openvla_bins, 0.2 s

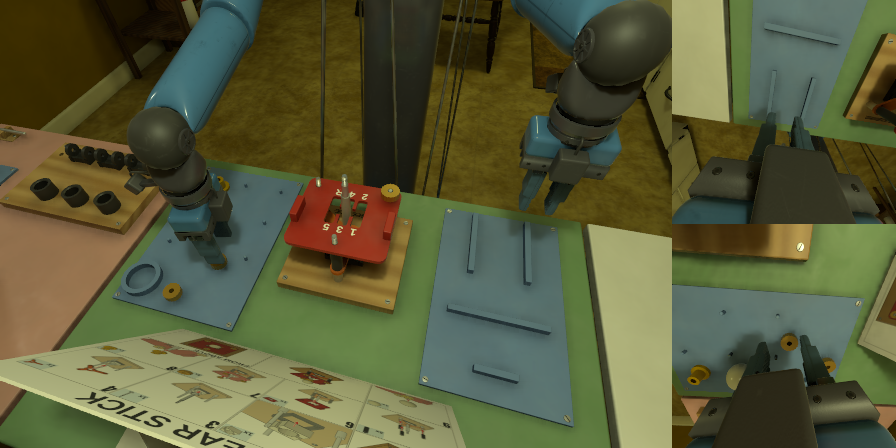R -200 34 637, 7 62 78, -4 78 -62, 45. L 289 -34 537, 5 63 78, -96 -19 22, 24. Base. Camera 558, -6 -63 -77

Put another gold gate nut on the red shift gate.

122 135 132 129 126 127 122 128 128 128 128 128 128 64 128 128 128
